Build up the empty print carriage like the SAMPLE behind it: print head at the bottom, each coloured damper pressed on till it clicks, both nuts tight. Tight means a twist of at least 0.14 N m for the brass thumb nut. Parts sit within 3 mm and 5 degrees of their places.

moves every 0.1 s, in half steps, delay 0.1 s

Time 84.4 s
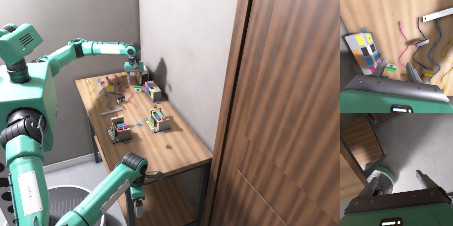C534 R474731430500600500526500403110e417686356 L451709643500600499400500497058e360664660

L506524585502510499500
L504542568502508499500
L503550539502506499500
L500546513
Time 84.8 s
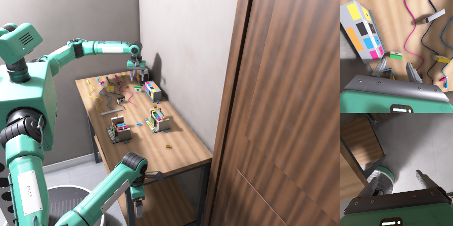C534 R474731430500600500526500403110e417686356 L452717658500600500400500503058e359666660

L499526498
L499508498
hold
hold
hold
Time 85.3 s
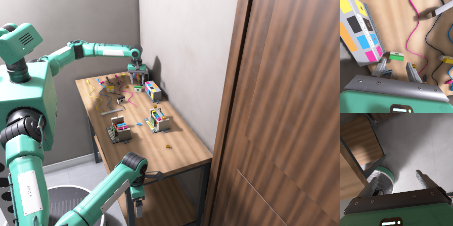C534 R474731430500600500526500403110e417686356 L453720658500600500400500503058e359667660

hold
L498498496
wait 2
L499498498
hold
L499500498500500500497
L498514496
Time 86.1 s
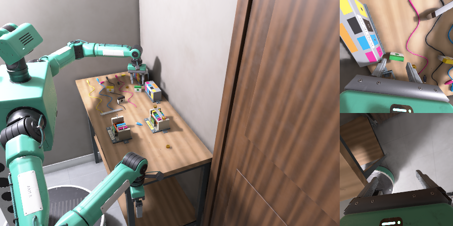C534 R474731430500600500526500403110e417686356 L453720657500600500400500503056e359667660

L499530494500498500500
L500538496
L499532498
L497518499
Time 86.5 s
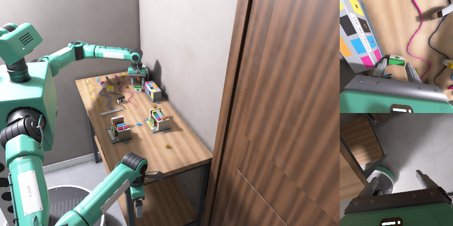C534 R474731430500600500526500403110e417686356 L453727657500600500400500502055e359669660

L497504499500500500500
L499498498
hold
L499498498500500500460
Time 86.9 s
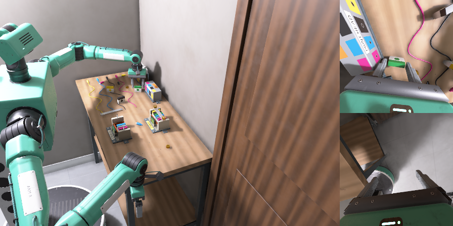C534 R474731430500600500526500403110e417686356 L453728656500600500400500502055e359670660

L498498501500500500460
L498498501500500500460
L497498499500500500490
L499498498500500500490
L499498498500500500490
hold
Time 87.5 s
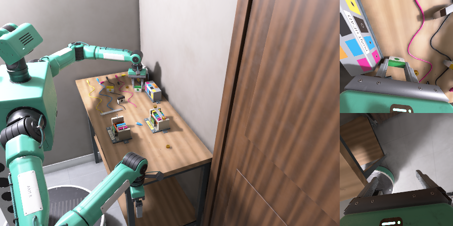C534 R474731430500600500526500403110e417686356 L453728656500600500400500502045e359670660

hold
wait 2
L498472501
L500444500
L499410498e504468503
